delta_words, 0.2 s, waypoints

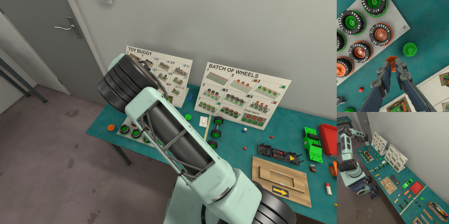R -155 673 504, -1 100 0, -73 -1 68, 12. Base. Camera 766, 0 82 57, 100 0 0

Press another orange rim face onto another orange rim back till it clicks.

R left 21 up 1 near 35 tipaway 0 close 5 B500499500
